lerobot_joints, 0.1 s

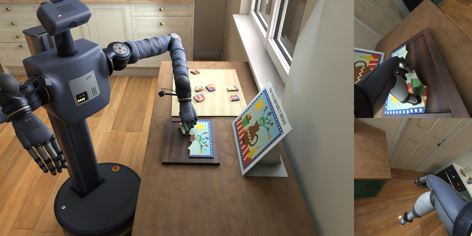R joints 108 78 -68 125 -91 95 -134, 420 -321 313, 0 0 -100, 100 0 0, 96, tips 15 -12 123, 21 106 124, 4 106 125, -13 107 122, -28 104 102. L joints 60 83 -78 126 69 -41 10, 430 279 22, 2 2 -100, -79 62 0, 32, tips 16 -15 108, 16 -79 109, 7 -45 62, -10 -42 56, -22 -41 51. Torso joints 594. Base. Camera 1071 -532 891, -51 60 -61, 77 64 -1
{"right_j1.pos": 108.4, "right_j2.pos": 78.1, "right_j3.pos": -68.2, "right_j4.pos": 125.0, "right_j5.pos": -91.0, "right_j6.pos": 95.1, "right_j7.pos": -133.9, "right_grip.pos": 100, "right_thumb_x.pos": 15.0, "right_thumb_y.pos": -12.0, "right_thumb_z.pos": 123.1, "right_index_x.pos": 21.1, "right_index_y.pos": 105.6, "right_index_z.pos": 124.2, "right_middle_x.pos": 4.0, "right_middle_y.pos": 106.3, "right_middle_z.pos": 125.3, "right_ring_x.pos": -12.5, "right_ring_y.pos": 106.7, "right_ring_z.pos": 121.6, "right_little_x.pos": -28.1, "right_little_y.pos": 104.4, "right_little_z.pos": 102.2, "left_j1.pos": 60.1, "left_j2.pos": 82.7, "left_j3.pos": -78.2, "left_j4.pos": 126.1, "left_j5.pos": 68.9, "left_j6.pos": -41.3, "left_j7.pos": 9.7, "left_grip.pos": 34, "left_thumb_x.pos": 16.0, "left_thumb_y.pos": -14.6, "left_thumb_z.pos": 108.5, "left_index_x.pos": 15.5, "left_index_y.pos": -79.1, "left_index_z.pos": 109.2, "left_middle_x.pos": 6.5, "left_middle_y.pos": -45.0, "left_middle_z.pos": 62.4, "left_ring_x.pos": -10.3, "left_ring_y.pos": -41.9, "left_ring_z.pos": 55.9, "left_little_x.pos": -21.9, "left_little_y.pos": -41.1, "left_little_z.pos": 51.1, "t1.pos": 594.2, "forward.pos": 0.0, "left.pos": 0.0, "turn_left.pos": 0.0}

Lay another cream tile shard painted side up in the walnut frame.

{"right_j1.pos": 108.4, "right_j2.pos": 78.1, "right_j3.pos": -68.2, "right_j4.pos": 125.0, "right_j5.pos": -91.0, "right_j6.pos": 95.2, "right_j7.pos": -133.8, "right_grip.pos": 100, "right_thumb_x.pos": 14.9, "right_thumb_y.pos": -12.0, "right_thumb_z.pos": 123.1, "right_index_x.pos": 21.1, "right_index_y.pos": 105.6, "right_index_z.pos": 124.3, "right_middle_x.pos": 3.9, "right_middle_y.pos": 106.3, "right_middle_z.pos": 125.3, "right_ring_x.pos": -12.6, "right_ring_y.pos": 106.7, "right_ring_z.pos": 121.6, "right_little_x.pos": -28.2, "right_little_y.pos": 104.3, "right_little_z.pos": 102.2, "left_j1.pos": 60.1, "left_j2.pos": 82.8, "left_j3.pos": -78.2, "left_j4.pos": 126.1, "left_j5.pos": 68.9, "left_j6.pos": -41.2, "left_j7.pos": 9.6, "left_grip.pos": 18, "left_thumb_x.pos": 16.0, "left_thumb_y.pos": -17.6, "left_thumb_z.pos": 108.5, "left_index_x.pos": 16.5, "left_index_y.pos": -76.1, "left_index_z.pos": 109.2, "left_middle_x.pos": 6.6, "left_middle_y.pos": -45.1, "left_middle_z.pos": 62.4, "left_ring_x.pos": -10.5, "left_ring_y.pos": -42.1, "left_ring_z.pos": 55.7, "left_little_x.pos": -21.9, "left_little_y.pos": -42.1, "left_little_z.pos": 51.1, "t1.pos": 594.2, "forward.pos": 0.0, "left.pos": 0.0, "turn_left.pos": 0.0}
